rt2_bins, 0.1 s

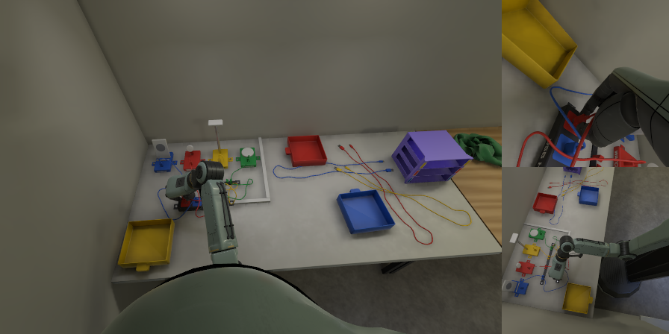R 629 86 57, 25 -3 -97, 31 95 5, 0, tips 17 44 148, 21 73 150, 8 54 75, -13 52 68. Base. Head -17 51. Camera 101 -23 848, 60 -18 -78, -29 -96 0

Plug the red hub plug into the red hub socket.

0 128 128 128 127 127 130 255 128 128 128 128 128 128 128 128 128 128 128 128 128 128 128 128 128
